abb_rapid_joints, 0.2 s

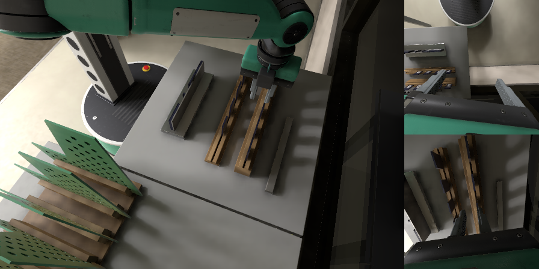R joints 107 15 -118 70 -65 75 -56, 704 -86 119, -2 0 -100, 98 22 -2, 24. L joints 97 35 -64 111 -73 115 -99, 482 139 318, 0 0 -100, 0 100 0, 110. Torso joints 505. Camera 808 -466 593, -30 39 -87, 83 56 -3
T_ROB_R: MoveAbsJ [107.2,15.2,-118.5,69.9,-64.7,75.2,-55.7], vmax, fine, tool0;
T_ROB_R: g_MoveTo 23.9;
T_ROB_L: MoveAbsJ [97.2,34.7,-64.5,110.5,-72.9,115.2,-99.1], vmax, fine, tool0;
T_ROB_L: g_MoveTo 110.0;
Set_torso [504.9];

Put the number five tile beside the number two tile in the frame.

T_ROB_R: MoveAbsJ [106.4,13.6,-118.6,66.0,-64.3,75.6,-57.8], vmax, fine, tool0;
T_ROB_L: MoveAbsJ [97.2,34.8,-64.4,110.5,-72.9,115.2,-99.1], vmax, fine, tool0;
